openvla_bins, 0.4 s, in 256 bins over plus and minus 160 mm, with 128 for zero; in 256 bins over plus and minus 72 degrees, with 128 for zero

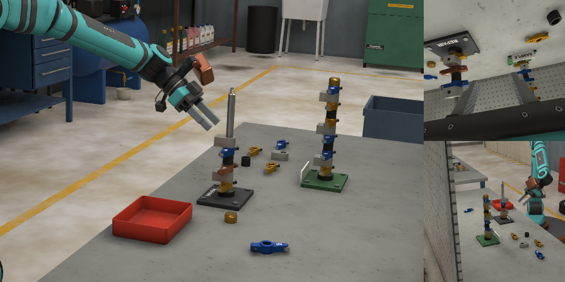R -2 -49 1883, 70 71 -5, 31 -24 92, 59. Camera 615, 5 -96 -26

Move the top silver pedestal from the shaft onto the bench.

101 115 72 128 128 128 136
